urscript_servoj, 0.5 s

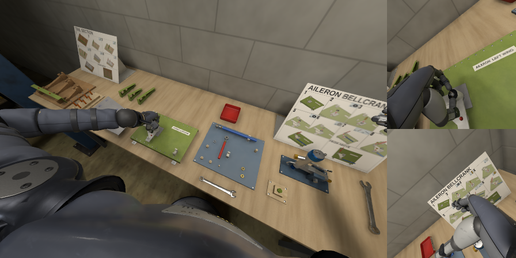R joints -10 58 44 131 -110 75 -81, 462 -384 359, 58 69 -43, 63 -72 -29, 96, tips 15 -12 123, 21 106 124, 4 106 125, -13 107 122, -28 104 102. L joints 57 80 -90 124 28 -48 71, 439 329 47, 0 0 -100, -100 0 0, 9, tips 17 -29 107, 18 -63 108, 6 -45 65, -10 -43 57, -21 -41 52. Torso joints 761. Base. Head 17 56. Camera 119 21 612, 54 16 -83, 29 -96 0
servoj([-0.1802, 1.0186, 0.7691, 2.2806, -1.9212, 1.3160, -1.4133]) # right
rq_move(0) # right
set_thumb([0.015, -0.012, 0.123]) # right
set_index([0.021, 0.106, 0.124]) # right
set_middle([0.004, 0.106, 0.125]) # right
set_ring([-0.013, 0.107, 0.122]) # right
set_little([-0.028, 0.104, 0.102]) # right
servoj([0.9978, 1.3926, -1.5709, 2.1641, 0.4850, -0.8331, 1.2333]) # left
rq_move(230) # left
set_thumb([0.017, -0.029, 0.107]) # left
set_index([0.018, -0.063, 0.108]) # left
set_middle([0.006, -0.045, 0.065]) # left
set_ring([-0.010, -0.043, 0.057]) # left
set_little([-0.021, -0.041, 0.052]) # left
set_torso([0.761])
set_base([0.000, 0.000, 0.0000])
set_head([0.2930, 0.9719])

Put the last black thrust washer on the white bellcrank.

servoj([-0.1805, 1.0180, 0.7699, 2.2810, -1.9210, 1.3165, -1.4135]) # right
servoj([0.9979, 1.3936, -1.5706, 2.1652, 0.4845, -0.8338, 1.2333]) # left
rq_move(218) # left
set_thumb([0.017, -0.027, 0.108]) # left
set_index([0.018, -0.066, 0.108]) # left
set_little([-0.021, -0.040, 0.053]) # left
set_base([0.000, 0.000, 0.0002])
